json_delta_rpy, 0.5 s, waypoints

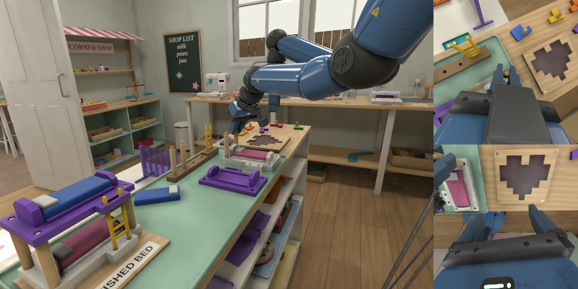R 539 -271 171, 1 1 -100, 24 -97 0, 94. L 632 -139 106, 52 -32 -79, -54 -84 0, 15. Camera 220 589 329, 53 -78 -32, -83 -55 -5

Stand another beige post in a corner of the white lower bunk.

{"left": {"position": {"x": -0.6, "y": 0.2, "z": -11.8}, "grip": 0.07}}
